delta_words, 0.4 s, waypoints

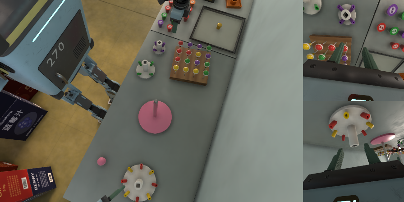R -99 694 -150, 57 68 46, -62 0 78, 56. L 117 641 605, 0 100 0, 37 0 93, 50. Base. Camera 1609, -1 95 32, 100 1 0

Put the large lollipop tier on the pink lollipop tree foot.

R right 44 down 53 away 36 tipnear 1 L right 0 tipaway 0 B500500500
